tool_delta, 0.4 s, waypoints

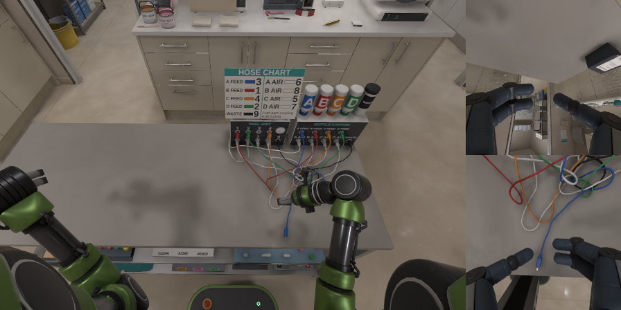R 208 709 307, -6 97 25, 100 4 8, 27, tips 0 -22 129, 12 21 131, -12 21 131. L -582 557 306, -32 72 61, -91 -5 -42, 27, tips 0 23 129, 12 -21 130, -12 -21 130. Base. Head 0 54. Camera 1665, 0 81 58, 100 0 0

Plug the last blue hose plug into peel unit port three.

R422479557492461536501t500500500i500501500m500500500 L500500500500500500499t500500500i500499500m500500500 B500500500 E501500
